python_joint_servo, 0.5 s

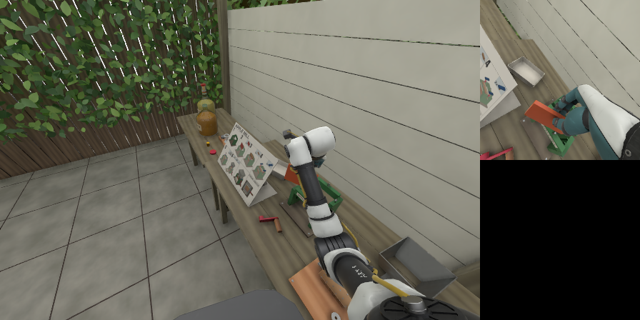R joints 28 24 108 2 -110 47, 485 -403 1041, 0 11 -99, 64 -77 -9, 4, tips 15 37 125, 24 55 126, 5 56 125, -10 43 56, -22 42 50. Torso joints 399. Base. Head -15 40. Camera 80 -27 1511, 74 -20 -65, -26 -97 0
arm.servo_j([0.487, 0.427, 1.878, 0.041, -1.925, 0.812])
arm.gripper.move(0.004)
arm.move_thumb(0.015, 0.037, 0.125)
arm.move_index(0.024, 0.055, 0.126)
arm.move_middle(0.005, 0.056, 0.125)
arm.move_ring(-0.010, 0.043, 0.056)
arm.move_little(-0.022, 0.042, 0.050)
torso.move(0.399)
base.move(0.000, 0.000, 0.000)
head.move(-0.259, 0.691)

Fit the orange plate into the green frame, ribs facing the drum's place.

arm.servo_j([0.464, 0.392, 1.730, -0.267, -1.957, 1.012])
arm.gripper.move(0.000)
arm.move_thumb(0.018, 0.063, 0.114)
arm.move_index(0.021, 0.041, 0.120)
arm.move_middle(0.005, 0.044, 0.119)
arm.move_little(-0.021, 0.041, 0.051)
